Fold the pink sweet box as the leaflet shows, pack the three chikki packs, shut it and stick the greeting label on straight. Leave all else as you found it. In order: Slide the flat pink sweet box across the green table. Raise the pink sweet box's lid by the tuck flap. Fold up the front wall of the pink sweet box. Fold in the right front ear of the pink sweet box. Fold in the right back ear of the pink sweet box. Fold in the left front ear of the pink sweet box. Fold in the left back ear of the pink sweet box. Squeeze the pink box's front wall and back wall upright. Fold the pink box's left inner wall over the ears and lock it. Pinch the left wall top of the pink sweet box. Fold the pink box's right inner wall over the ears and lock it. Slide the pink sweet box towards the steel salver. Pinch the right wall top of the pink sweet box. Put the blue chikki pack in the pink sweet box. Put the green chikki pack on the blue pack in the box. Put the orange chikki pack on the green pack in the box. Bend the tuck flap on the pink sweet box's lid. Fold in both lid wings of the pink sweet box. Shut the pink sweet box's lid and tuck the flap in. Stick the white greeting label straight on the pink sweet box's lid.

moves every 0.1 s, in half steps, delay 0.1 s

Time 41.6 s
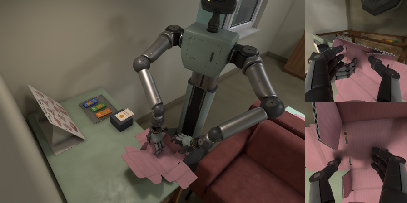C541 R517754434496600496564499423079t500451645i523546646m500548647r477548647e493642492 L555741428453576545543564437062t500541645i523461647m500461646r477461646e649642414

L508472445505500493500
Ri500521499 L523474427506500492500
Rt500498501 L541490430506500492500t500501500
L533498453
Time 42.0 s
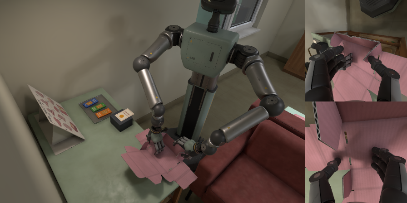C541 R517754434496600496564499423079t500451645i523547646m500548647r477548647e493642492 L559737417457577547546564439061t500540645i523461647m500461646r477461646e647639414

Ri500522499 L512500481503500499500
L501500498
hold
Rt500497500
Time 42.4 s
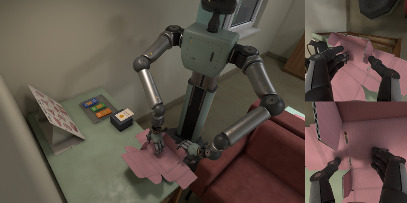C541 R517754434496600496564499423079t500451645i523547646m500548647r477548647e493641492 L562737413457576549547565440062t500540645i523461647m500461646r477461646e646638413

Ri500523499
hold
Ri500523498 L491508481490492513500
Rt500496500i500524498 L475522446476478535500
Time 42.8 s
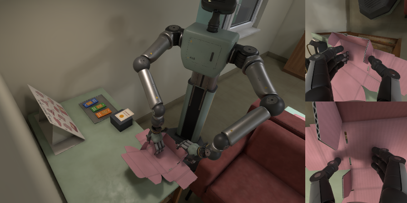C541 R517754434496600496564499423079t500451645i523547647m500548647r477548647e493641492 L561737412456576547546564439062t500540645i523461647m500461646r477461646e646638413

L468530423467468551500
Ri500516498 L464530413462466558500e563570531
Rt500502500i500502500m500499500r500499500 L459530413463466556500e531578533
Rt500509500i500487502m500498501r500497500 L455534418468468549500e497586533
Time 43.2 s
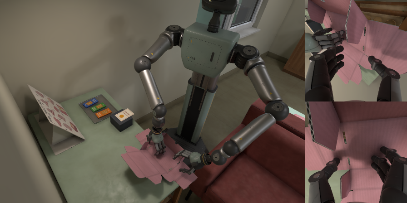C541 R517755433494600496564501423080t500448645i523567645m500546645r477547647e494642491 L554743395424562517537564433062t500540645i523461647m500461646r477461646e659648418

Rt500516500i500481502m500496501r500494500 L447536431476476535500
Rt500521499i500479502m500493501r500492500 L439536444485488520500
Rt500522499i500480502m500492501r500493500 L440526472
Rt500519499i500483502m500492501r500496500 L451508514
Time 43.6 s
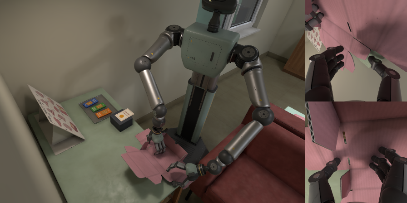C541 R517755433494600496564501423077t500452644i523561645m500546646r477541647e495642491 L543749381411546499533561428062t500540645i523461647m500461646r477461646e652664423

Rt500512500i500485502m500495501r500500499 L473486536501496498500
Rt500505501i500487502m500497501r500503500 L501466538502496494500
Rt500501501i500486502m500499501r500505500 L513454536502498494500
Rt500499501i500487502m500500501r500505501 L509452541503498493500
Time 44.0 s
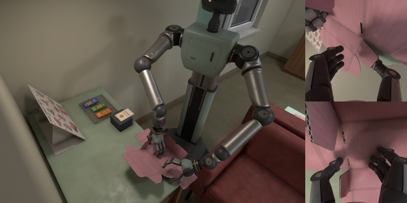C541 R517755433494600496564501423070t500457644i523559645m500545646r477541646e495642491 L540745387412548497536561430063t500541645i523461647m500461646r477461646e652663423

Rt500498500i500488501m500501500r500504500 L494460545506498496500
Rt500497501m500502501r500503500 L479470550506496501500t500499499
Ri500490502m500503501 L464482548508492501500
Rt500497501r500502500 L453494539513488501500t500498499e476510501
